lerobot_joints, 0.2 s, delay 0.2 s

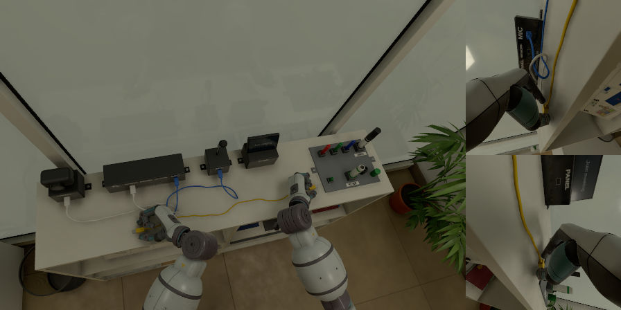R joints 15 21 -26 112 -33 -74 -2, 623 -263 16, 26 -76 -60, 96 29 4, 14, tips 20 34 153, 23 83 155, 9 54 93. L joints 0 14 -18 123 -53 -96 9, 431 339 16, -22 77 -60, -95 -31 -5, 13, tips 20 -34 153, 23 -83 155, 9 -54 93. Torso joints 555. Camera 233 162 1054, 43 -10 -90, 3 -99 13
{"right_j1.pos": 15.0, "right_j2.pos": 20.5, "right_j3.pos": -26.3, "right_j4.pos": 112.2, "right_j5.pos": -32.8, "right_j6.pos": -73.7, "right_j7.pos": -2.4, "right_grip.pos": 12, "right_thumb_x.pos": 19.8, "right_thumb_y.pos": 34.3, "right_thumb_z.pos": 153.2, "right_index_x.pos": 22.9, "right_index_y.pos": 82.8, "right_index_z.pos": 154.9, "right_middle_x.pos": 8.6, "right_middle_y.pos": 54.2, "right_middle_z.pos": 92.9, "left_j1.pos": 0.3, "left_j2.pos": 13.6, "left_j3.pos": -18.2, "left_j4.pos": 122.9, "left_j5.pos": -53.3, "left_j6.pos": -96.2, "left_j7.pos": 8.7, "left_grip.pos": 11, "left_thumb_x.pos": 19.7, "left_thumb_y.pos": -34.4, "left_thumb_z.pos": 152.6, "left_index_x.pos": 22.9, "left_index_y.pos": -82.6, "left_index_z.pos": 154.8, "left_middle_x.pos": 9.0, "left_middle_y.pos": -53.9, "left_middle_z.pos": 92.5, "t1.pos": 555.4}

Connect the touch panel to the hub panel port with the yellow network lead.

{"right_j1.pos": 15.0, "right_j2.pos": 20.6, "right_j3.pos": -26.2, "right_j4.pos": 112.3, "right_j5.pos": -32.7, "right_j6.pos": -73.6, "right_j7.pos": -2.4, "right_grip.pos": 4, "right_thumb_x.pos": 21.6, "right_thumb_y.pos": 40.1, "right_thumb_z.pos": 153.2, "right_index_x.pos": 24.1, "right_index_y.pos": 75.0, "right_index_z.pos": 155.1, "right_middle_x.pos": 8.5, "right_middle_y.pos": 54.8, "right_middle_z.pos": 92.8, "left_j1.pos": 0.3, "left_j2.pos": 13.7, "left_j3.pos": -18.1, "left_j4.pos": 122.9, "left_j5.pos": -53.2, "left_j6.pos": -96.1, "left_j7.pos": 8.9, "left_grip.pos": 3, "left_thumb_x.pos": 21.6, "left_thumb_y.pos": -40.8, "left_thumb_z.pos": 153.3, "left_index_x.pos": 24.0, "left_index_y.pos": -74.7, "left_index_z.pos": 155.1, "left_middle_x.pos": 8.9, "left_middle_y.pos": -54.0, "left_middle_z.pos": 92.7, "t1.pos": 554.9}
